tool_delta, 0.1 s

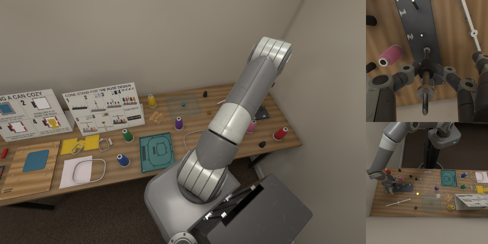R 446 801 671, -5 100 -1, 8 1 100, 20, tips 0 -24 176, 30 94 177, 0 20 177, -30 94 177. Base. Head -36 58. Camera 981, 0 85 53, 100 0 0

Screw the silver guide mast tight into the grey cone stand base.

R500500501500500553485t500510496i500500500m500488496r500500500 B500500500
